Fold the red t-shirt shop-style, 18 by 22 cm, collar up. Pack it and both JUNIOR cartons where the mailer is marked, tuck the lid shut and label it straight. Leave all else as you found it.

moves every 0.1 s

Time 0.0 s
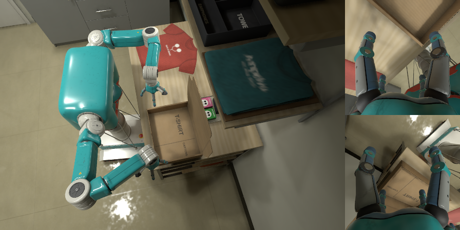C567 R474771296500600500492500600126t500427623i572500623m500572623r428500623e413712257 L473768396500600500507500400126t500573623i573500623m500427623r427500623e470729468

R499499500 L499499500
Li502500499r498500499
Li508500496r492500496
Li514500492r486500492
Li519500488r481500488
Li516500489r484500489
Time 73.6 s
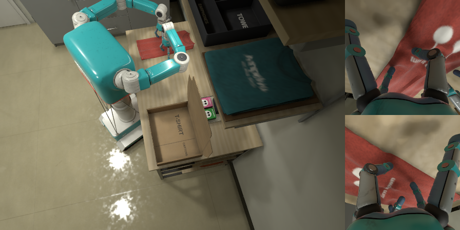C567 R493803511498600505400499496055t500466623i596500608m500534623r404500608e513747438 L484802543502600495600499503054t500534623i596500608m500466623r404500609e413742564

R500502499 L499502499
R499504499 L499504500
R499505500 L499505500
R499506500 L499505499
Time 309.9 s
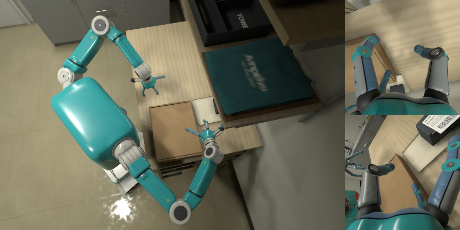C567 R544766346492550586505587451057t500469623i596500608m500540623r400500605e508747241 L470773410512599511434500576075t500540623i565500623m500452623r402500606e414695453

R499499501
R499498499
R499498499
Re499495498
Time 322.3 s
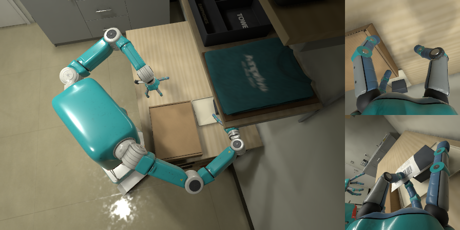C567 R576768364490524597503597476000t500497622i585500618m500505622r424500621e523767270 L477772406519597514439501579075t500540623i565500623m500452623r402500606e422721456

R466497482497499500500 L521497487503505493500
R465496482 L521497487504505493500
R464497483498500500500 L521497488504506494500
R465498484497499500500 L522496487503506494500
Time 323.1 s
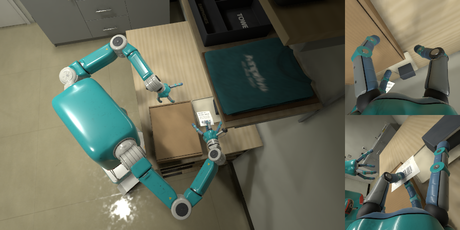C567 R546767350489531594504595469000t500497622i585500618m500505622r424500621e507761243 L497770396539590519453502588075t500540623i565500623m500452623r402500606e431720443

R464502486498498500500 L522497487503505493500
R464502486498498500500 L522496487503506494500
R464503487498498500500 L521496488503506494500
R464504488498498500500t500508495m500480485 L521497488503505494500
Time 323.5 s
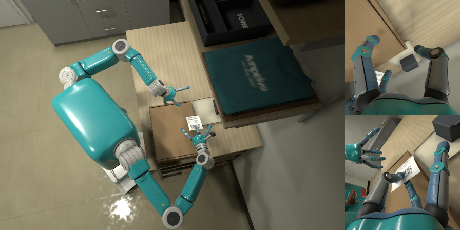C567 R531769344487534593505594466000t500497622i585500618m500505622r424500621e497759235 L507769390548585519461502592075t500540623i565500623m500452623r402500606e435720437

R466504489498498500500 L520497488503505494500
R470504491499498500500 L518497489503504494500
R475504493499498500500 L515497492503503495500
R480503494 L512498493502503497500e503497490
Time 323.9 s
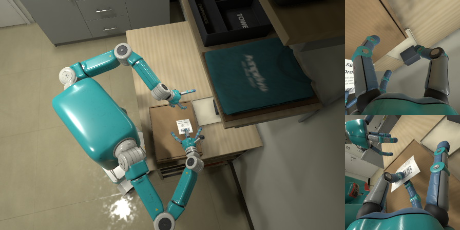C567 R518772340485536592506593464000t500496622i585500618m500505622r424500621e489760229 L515768386556580520467500594075t500540623i565500623m500452623r402500606e437721430

R485502496499499500500 L508498495501502498500e502498493
R491500497 L504498497501502498500
R496500498 L502499499
R498499499
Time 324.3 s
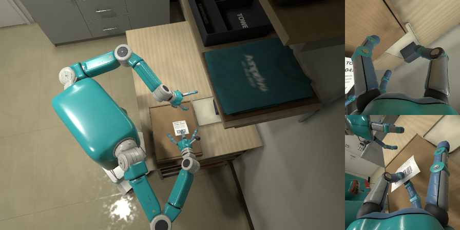C567 R513773339484537591506593463000t500496622i585500618m500505622r424500621e486760227 L518768384559579519469500595075t500540623i565500623m500452623r402500606e438720429

R499499500
hold
hold
hold
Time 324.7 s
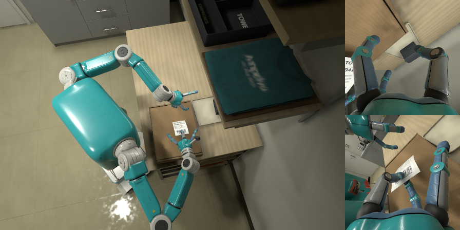C567 R513773339484537591506593463000t500496622i585500618m500505622r424500621e486760227 L518768384559579519469500595075t500540623i565500623m500452623r402500606e438720428

hold
L500498499500502499500
L499498498500504499500
L499498498499505499500
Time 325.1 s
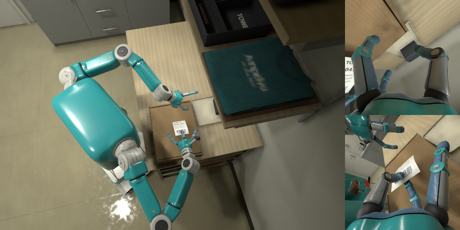C567 R513773339484537591506593463000t500496622i585500618m500505622r424500621e486760227 L518768384560578518472500596075t500540623i565500623m500452623r402500606e438721429

L499498497499507498500
L498498496500509498500
L498497495500511498500
L498497494500513497500
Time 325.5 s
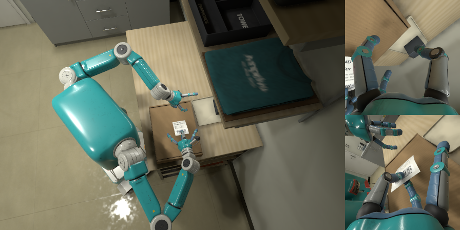C567 R513773339484537591506593463000t500496622i585500618m500505622r424500621e486760227 L518768383563577510482501598075t500540623i565500623m500452623r402500606e436721433

L497497494500515497500
L497497494500516496500
L498498493499516496500
L498498492499516496500
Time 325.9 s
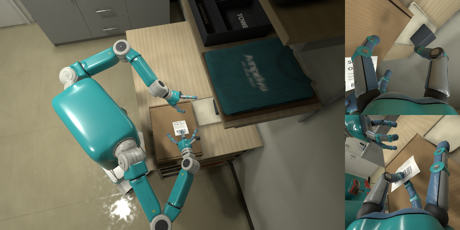C567 R513773339484537591506593463000t500496622i585500618m500505622r424500621e486760227 L517767379568573493508502600075t500540623i565500623m500452623r402500606e434723439

L497498492500516497500
L497498492500516497500
L498499492500516496500
L498499492500516496500
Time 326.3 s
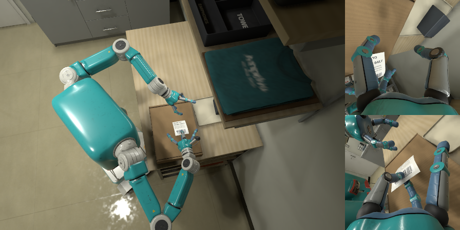C567 R513773339484537591506593463000t500496622i585500618m500505622r424500621e486760227 L516767375568570476532501595075t500540623i565500623m500452623r402500606e432726443

R499499500 L497498492499517496500
R499500501499500500500 L497499492499517497500
R499502503 L497500492499516497500
R499503504498500499500 L497499493498516498500
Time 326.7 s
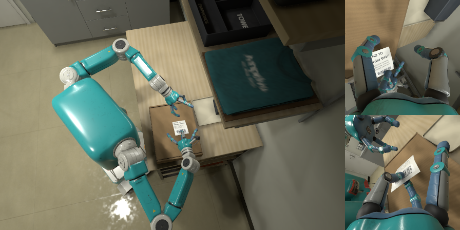C567 R513773339484538591506592462000t500496622i585500618m500505622r424500621e486759228 L515767371563566459555500584075t500540623i565500623m500452623r402500606e431729446

R499503504498500499500 L496499493497516498500
R498504505498500499500 L496499493497516497500
R498505505497500500500 L495501492498516497500
R499505504497500500500 L496501492498516498500
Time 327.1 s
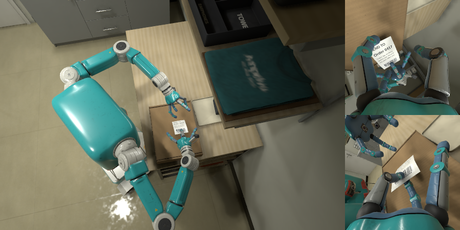C567 R513775341484541590507591460000t500496622i585500618m500505622r424500621e489756229 L513767368555562444571501570075t500540623i565500623m500452623r402500606e430735448

R499505502497500499500 L496501491498517498500
R499504501498500499500 L497501490498517497500
R499505501498500500500 L498501489497515497500
R500505500498500500500 L499502488497513498500
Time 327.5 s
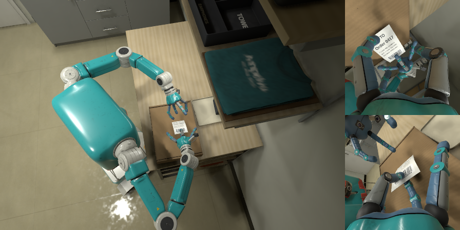C567 R512778343484545588508589456000t500496622i585500618m500505622r424500621e491754229 L511768363539558428587501549075t500540623i565500623m500452623r402500606e432744444

R500504499 L500502488499511498500
R499504499 L501503488500508498500
R499504498499500500500 L502506486
R500503498 L503507485e505502489
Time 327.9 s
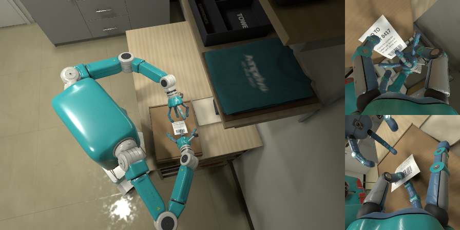C567 R512781342484546587508589454000t500496622i585500618m500505622r424500621e492754229 L512770358531556423593500538075t500540623i565500623m500452623r402500606e434748439

L502506488500500500500e504500492
R500500499 L501503493
L500501497
hold
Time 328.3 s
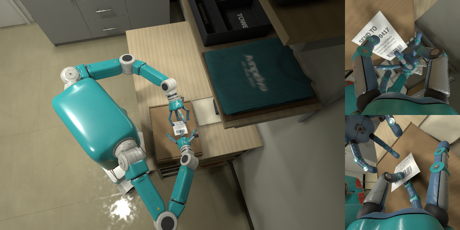C567 R513782342484547587508588454000t500496622i585500618m500505622r424500621e491754229 L512772354531556423593500538075t500540623i565500623m500452623r402500606e435749436

hold
hold
R499499500 L499500499
L500501499
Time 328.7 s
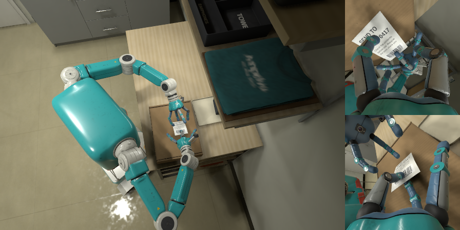C567 R513782342484547587508588454000t500496622i585500618m500505622r424500621e491754229 L512772354531556423593500538075t500540623i565500623m500452623r402500606e435749436

R499499501 L500503498
L500505497
R499499501 L500507498
R499499501 L500507498
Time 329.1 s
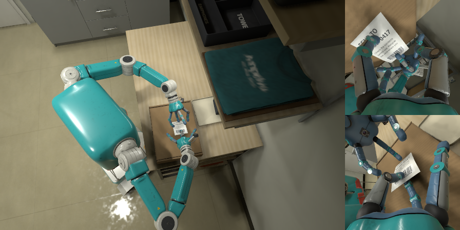C567 R512782342484547587508588454000t500496622i585500618m500505622r424500621e492754229 L513774353531556423593500538075t500540623i565500623m500452623r402500606e435750435

R500499501 L500506498
R500499501 L500505497
L499504498
R499499500 L499503499
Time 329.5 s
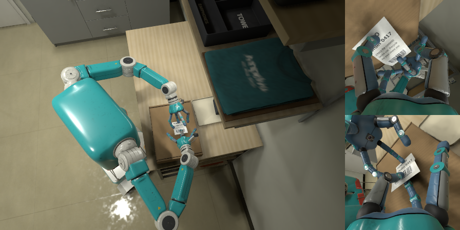C567 R512782343484547587508588454000t500496622i585500618m500505622r424500621e492754230 L513778353531556423593500538075t500540623i564500623m500452623r402500606e436752434

R499499500
Li502500500
L500499499i503500499
Li504500499
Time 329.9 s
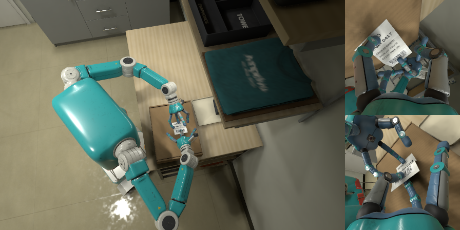C567 R512782343484547587508588454000t500496622i585500618m500505622r424500621e493754230 L513778353531556423593500538075t500540623i563500624m500452623r402500606e435752434

Li505500498
L499500499i505500498
R499499500 Li506500498
R499499501 L499501500
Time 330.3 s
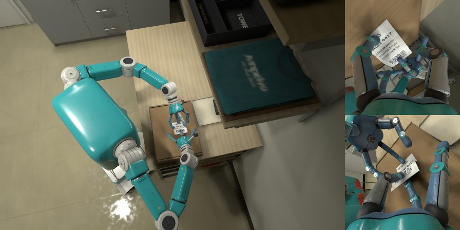C567 R512782343484547587508588454000t500496622i585500618m500505622r424500621e493754230 L513778352531556423593499538075t500540623i564500623m500452623r402500606e435752434

L500501500
R500499500 L500501500i505500499
Li504500500
Li503500500
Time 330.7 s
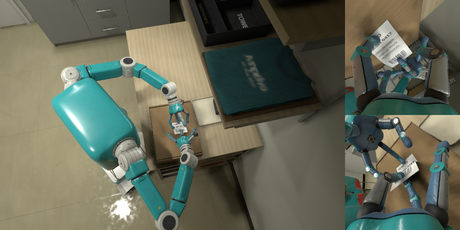C567 R512782343484547587508588454000t500496622i585500618m500505622r424500621e493754230 L513779352531556424593500538075t500540623i564500623m500452623r402500606e435753434

Li503500500
Rt500496500m500499499 Li504500500
Rt500495500m500500501 Li505500499
Rt500495500m500500501 Li507500499
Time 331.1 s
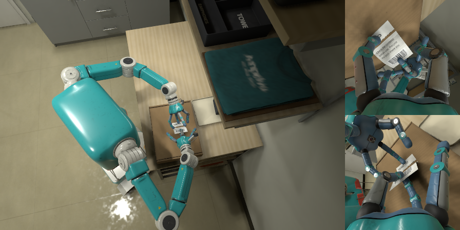C567 R512782343484547587508588454000t500493622i585500618m500505622r424500621e493754230 L513779352531556424593500538075t500540623i563500624m500452623r402500606e436752434

Rt500495500m500500501 Li508500498
Rt500494500m500500499 Li509500497
Rt500494500m500500499 Li508500496
Rt500494500 Li506500496
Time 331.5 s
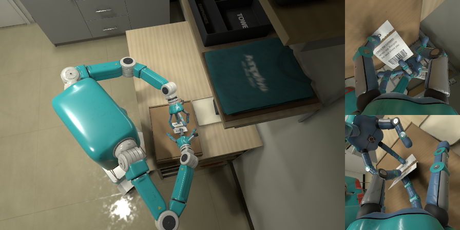C567 R512782343484547587508588454004t500487622i585500618m500504622r424500621e493754230 L513778352531556424593500538075t500540623i564500624m500452623r402500606e436752434

Rt500494500 Li506500496
Rt500493500 Li507500497
Rt500492501 Li507500499
Rt500491501 Li503500501
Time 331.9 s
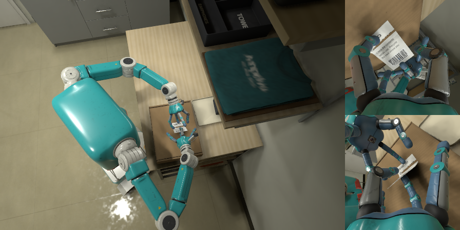C567 R512782343484547587508588454011t500480622i585500618m500505622r424500621e493754230 L513779352531556423593500538075t500540623i564500622m500452623r402500606e435753434

Rt500490501 Li499500502
Li497500502
Rt500506500i511500491m500513501r484500490 Li498500502
R500499498t500500501m500528500
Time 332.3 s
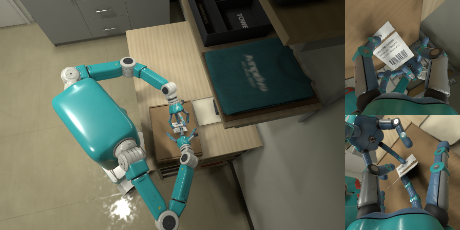C567 R512782343484547587508588454021t500470623i585500618m500505622r424500621e493754230 L513779353531556424593500538075t500540623i562500624m500452623r402500606e435753434

R500498496t500491500m500538499r485500491 Li503500501
R501497492499500499500t500479500m500545496r492500494 L499499499i506500499
R501495488498500499500t500477500i506500495m500548491r494500495 Li509500497
R502494487i506500495m500528496 Li507500497
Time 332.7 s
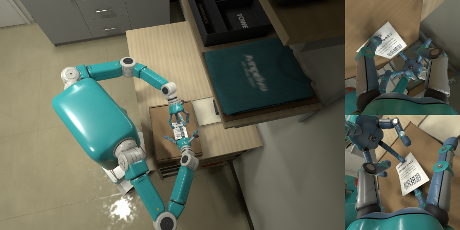C567 R513781340485548586509588453077t500457624i592500612m500547620r407500611e490754228 L513779352531556424593499538075t500540623i562500625m500452623r402500606e435753434

R502495487498500500500i503500497m500515499 L500501499i505500497
R502496486497500500500i502500498m500507502 Li505500497
R502495487497500500500 L500501500i505500497
R502492488496500499500m500502503 Li508500497
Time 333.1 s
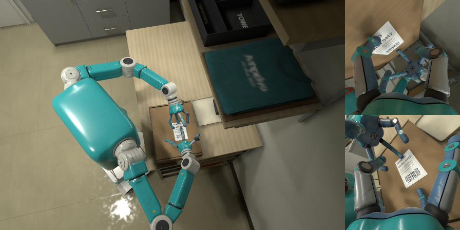C567 R514779335485551584509586449098t500449624i596500609m500560620r407500612e486753226 L513779352531556424593500538075t500540623i562500623m500452623r402500606e435753434

R502491489495500499500m500497502 Li510500497
R501491491495500499500m500492502 L500500500i510500498
R502491492496500499500m500491501 Li507500499
R501493494497500500500 L500501500i506500500
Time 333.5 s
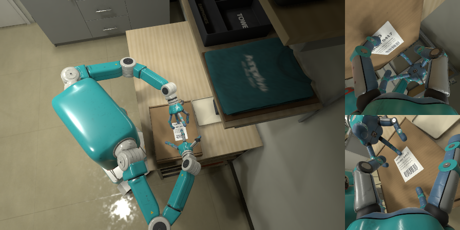C567 R514776330486557581510582444093t500449624i596500609m500556623r407500612e485749225 L513779352531556423593500538075t500540623i563500623m500452623r402500606e435753434

R501495496 Li504500500
R500497498499500500500 Li504500500
Li505500500
R500499500
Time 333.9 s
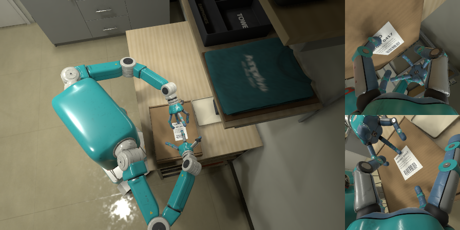C567 R515775329486559580510581442090t500448624i596500609m500552623r407500612e485749225 L513779352531557424593500538075t500540623i561500624m500452623r402500606e435753434

Li507500499
Li510500498
Li513500496
Li514500496
R501499500
Li514500496
L500502500499500500500
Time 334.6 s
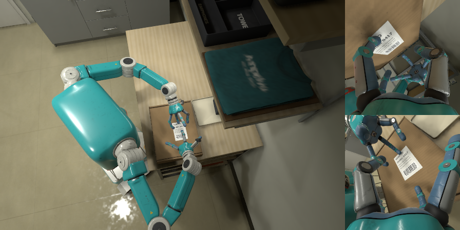C567 R515775329486559580510581442090t500448624i596500609m500552623r407500612e485749225 L513779352531556424593500538075t500540623i562500624m500452623r402500606e436753434

R500499500
hold
R500499501 L500501500i513500496
R500499502 L500500500
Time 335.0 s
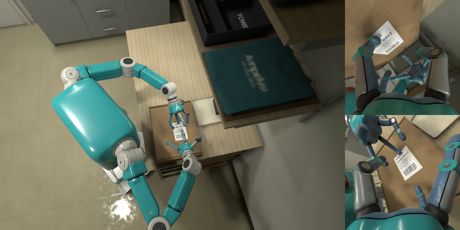C567 R515775330486559580510581442090t500448624i596500609m500552623r407500612e485748225 L513779352531556423593500538075t500540623i563500624m500452623r402500606e435753434

R499499504499500500500 L500497501i512500496
R499500506498500499500 L499493502
R498500509497500499500e511487505 L499489504i510500496
R498500512497500499500e514482506 L499486504i504500498
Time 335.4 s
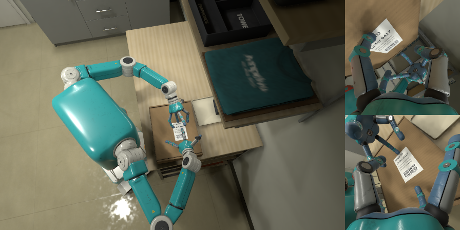C567 R515775332486561578511579440090t500448624i596500609m500552623r407500612e489745226 L513776353531556423593500538075t500540623i573500621m500452623r402500606e435752435

R498500514496500500500 L498485506i495500501
R497500515496500500500 L498486510i492500503
R497499516496500499500 L498487514i492500503
R497500517497500499500 L496489515
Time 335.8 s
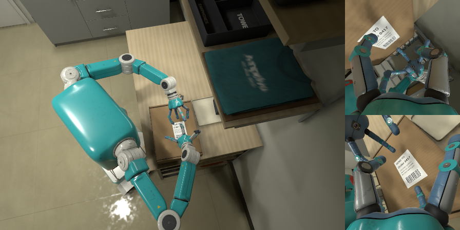C567 R514776338487565575511576436090t500448624i596500609m500552623r407500612e497736231 L512771357531556423593500538075t500540623i569500622m500452623r402500606e434749438

R497500518497500499500 L495490517e494494514
R496500518497500499500 L496491519
R496500517497500499500 L496492520
R496500517497500499500 L495492520
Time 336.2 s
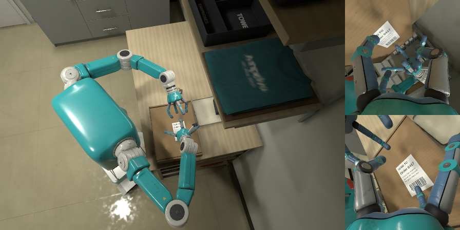C567 R512776347487569571512572432090t500448624i596500609m500552623r407500612e505724240 L510767366532556423593500538075t500540623i565500623m500452623r402500606e431747444

R496500516497500499500 L495491519
R496501516497500500500 L496490519
R497502514497500500500 L497490518
R497502512497500499500 L496491517
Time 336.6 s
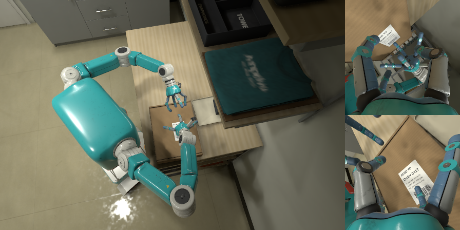C567 R511777353488572568513569429090t500448624i596500609m500552623r407500612e510711251 L509764373531556423593500538075t500540623i565500623m500452623r402500606e428747449

R498505510 L496491516
R498509507499500500500 L496490514
R498510504 L497492513
R499508502 L498493510
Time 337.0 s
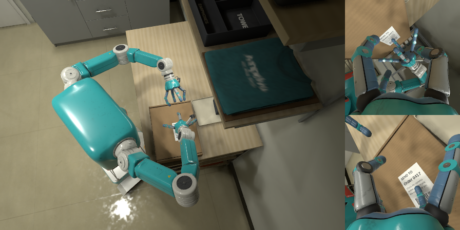C567 R510781358488574566513567427090t500448624i596500609m500552623r407500612e512704260 L508760381531556423593500538075t500540623i565500623m500452623r402500606e426746452

R500506500 L498495507e498495504
R500503499 L499496504
R499502499 L499497502
Rm500502501
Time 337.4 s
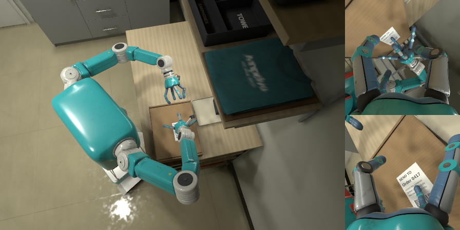C567 R511783358488574566513567427087t500448624i596500609m500549622r407500612e513704262 L507759383531556423593500538075t500540623i565500623m500452623r402500606e425744454

hold
Rm500505501
hold
Rm500507501 L499498502t500512500i531500486m500495500r502500502
L499495506t500520500i528500488m500487500
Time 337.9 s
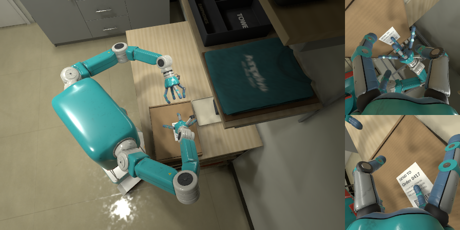C567 R510783358488575566513567427086t500448624i596500609m500548623r407500612e513703262 L507759384531556423593500538082t500545623i579500620m500450623r402500607e425744454

R499501500m500508500 L498492510t500519500i526500486m500487500
R499503500 L497490513t500512500i509500493
Rm500509500 L497490513i505500495
R499503500m500510500 L498491511i502500498
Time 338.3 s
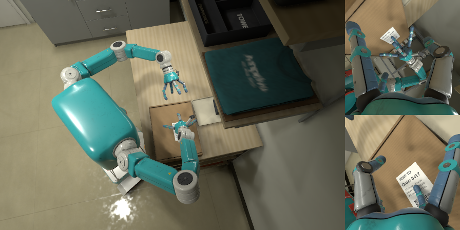C567 R510784357488575565513566426086t500448624i596500609m500548623r407500612e513703263 L506755389531556423593500538109t500561623i593500611m500439623r404500608e423743456

R499503500m500512500 L499494508i503500497
hold
Rm500514500 Li506500495
hold
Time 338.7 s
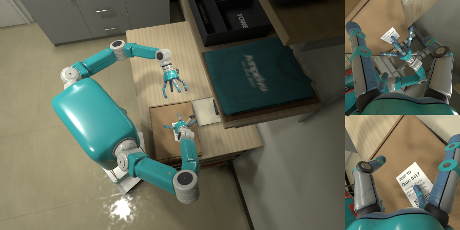C567 R511784357488575565513566426086t500448624i596500609m500547623r407500612e513703263 L506754390531556423593500538109t500561623i594500611m500439623r404500608e423743457

Rm500515500 Li503500497
Rm500516500 Li502500498
Rm500517500
Rm500518499 L501499500i503500497
Rm500518499 Li503500497
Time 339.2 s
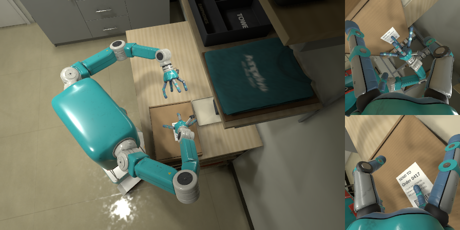C567 R510783358488575565513566426086t500448624i596500609m500548623r407500612e513703263 L506754390531556423593500538109t500561623i594500610m500439623r404500608e423743457

Rm500519499
Rm500520499
Rm500521498
hold
R499502499m500521498
R499499499m500522497
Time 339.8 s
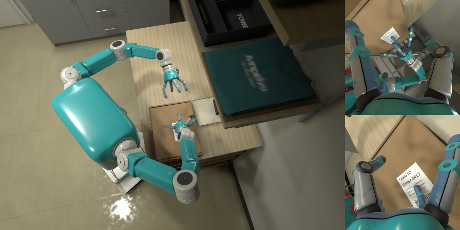C567 R510783358488575565513566426088t500448624i596500609m500550624r407500612e513703263 L506754391531555423593500538109t500561623i594500610m500439623r404500608e423743457

R500496498m500522497
R500493496
R500492491
R501493487m500512497
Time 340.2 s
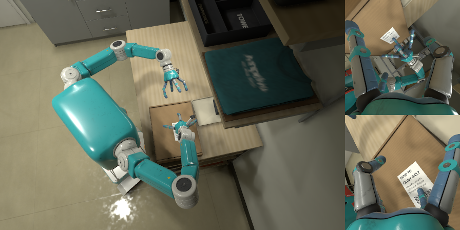C567 R511780356488574566513567427104t500448624i596500609m500566622r407500612e512705258 L506754391531555423593500538109t500561623i594500610m500439623r404500608e423743457

R502496484m500504498
R502498483m500493501
R502501484m500485502
R502504486m500485502
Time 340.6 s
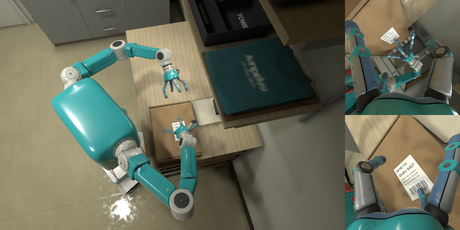C567 R512780350488574566513567427101t500448624i596500609m500563622r407500612e508716247 L506754391531556423593500538109t500561623i594500610m500439623r404500608e423743457

R501507492m500489501
R500508497
R499507499
R499505499m500500501
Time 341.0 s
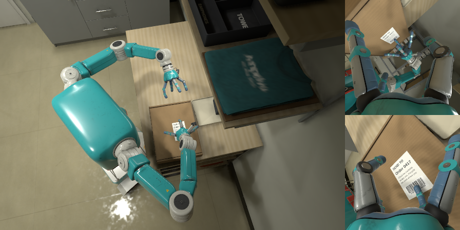C567 R512783347488574566513567427086t500448624i596500609m500548622r407500612e508717246 L506754391531556423593500538109t500561623i594500610m500439623r404500608e423742457

R499504500m500503501
Rm500505501
Rm500508501
Rm500509501 L500499500
R499501500m500511501
